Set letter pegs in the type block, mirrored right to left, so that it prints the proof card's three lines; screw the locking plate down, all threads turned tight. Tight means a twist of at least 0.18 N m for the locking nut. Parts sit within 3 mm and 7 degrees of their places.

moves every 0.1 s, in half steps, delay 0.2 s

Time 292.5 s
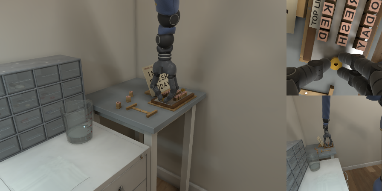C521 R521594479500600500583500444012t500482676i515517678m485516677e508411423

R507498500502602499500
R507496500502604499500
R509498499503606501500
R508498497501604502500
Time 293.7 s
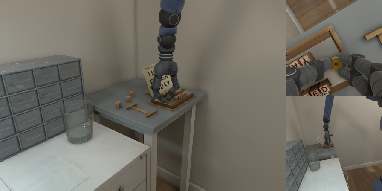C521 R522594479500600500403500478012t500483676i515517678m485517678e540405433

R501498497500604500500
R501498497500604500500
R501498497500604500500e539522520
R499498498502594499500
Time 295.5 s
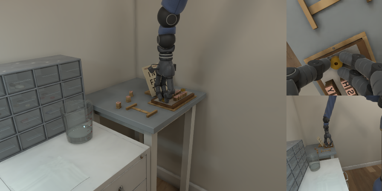C521 R522594478500600500462500593014t500481676i515519678m485517678e560408439

R502484499500436500500
R503486498500410500500t500499500i500501500m500502500
R502492499500398500500t500498500
R501494502500396500500e441502491
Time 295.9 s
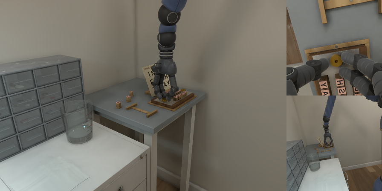C521 R522592478500600500432500574020t500479676i515522678m485520678e557406437

R501496502498396501500
R500498500497398499500
R500498500500398500500
R501496502500398500500e441512491
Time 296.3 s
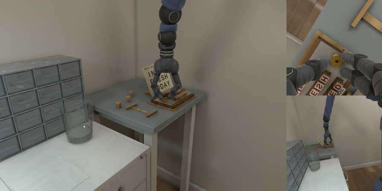C521 R523591479500600500400500496022t500477676i515522678m485521678e543403433

R501496502500396500500
R500498500500396500500
R498498501500398500500
R498496501500398500500
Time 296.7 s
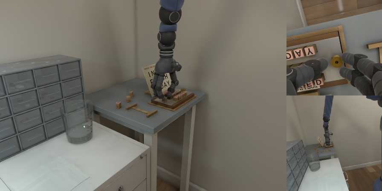C521 R522591479500600500425500434022t500477676i515522678m485521678e534403430

R500496500497396499500e445520489
R500496500499396498500
R499498498500396500500
R498498497498398501500
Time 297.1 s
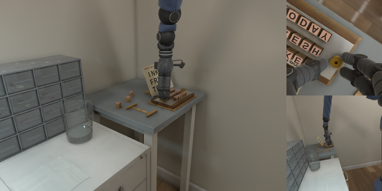C521 R522591480500600499492499400022t500477676i515522678m485521678e524405427

R501498497498398501500e450526493
R501496497500396500500
R499496496500396500500
R499498496498398501500
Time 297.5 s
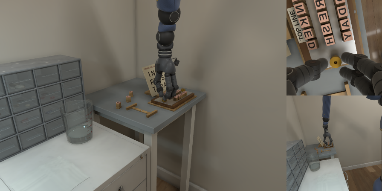C521 R521591479500600500563499422022t500477676i515522678m485521678e513407423

R502498496498398501500
R504498495500396500500e455532489
R504496495499396498500
R502496496499396498500
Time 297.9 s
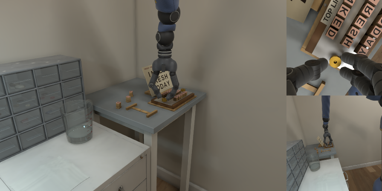C521 R521591479500600500599500488022t500477676i515522678m485521678e503411420

R502496499498396501500
R505498497498396501500e463536495
R506498498498396501500
R505498497500398500500
